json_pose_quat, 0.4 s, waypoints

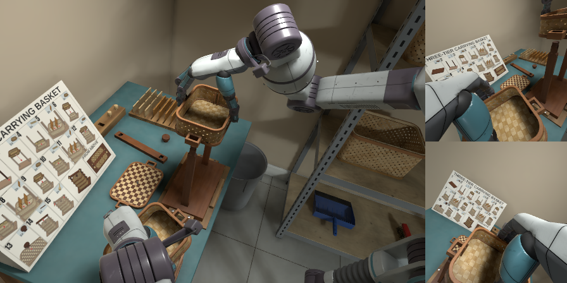R 613 -123 340, 2 1 -100, 100 -4 2, 119, tips 23 -25 147, 29 114 155, 5 114 155. L 628 182 185, -15 -31 -94, -90 44 0, 119, tips 23 24 147, 30 -117 154, 6 -115 154. Base. Camera 487 456 795, 10 -71 -69, -95 -28 15
{"right": {"position": [0.613, -0.123, 0.340], "rotation": [0.003, 0.721, 0.693, 0.011], "gripper": 0.119, "thumb": [0.023, -0.025, 0.147], "index": [0.029, 0.114, 0.155], "middle": [0.005, 0.114, 0.155]}, "left": {"position": [0.628, 0.182, 0.185], "rotation": [0.150, 0.519, -0.836, 0.094], "gripper": 0.119, "thumb": [0.023, 0.024, 0.147], "index": [0.030, -0.117, 0.154], "middle": [0.006, -0.115, 0.154]}, "base": [0.000, 0.000, 0.000]}

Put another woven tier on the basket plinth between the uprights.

{"right": {"position": [0.610, -0.123, 0.327], "rotation": [0.003, 0.718, 0.696, 0.016], "gripper": 0.104, "thumb": [0.021, -0.020, 0.148], "index": [0.029, 0.107, 0.156], "middle": [0.006, 0.105, 0.154]}, "left": {"position": [0.628, 0.181, 0.186], "gripper": 0.105, "thumb": [0.021, 0.019, 0.149], "index": [0.030, -0.115, 0.154], "middle": [0.006, -0.102, 0.153]}}
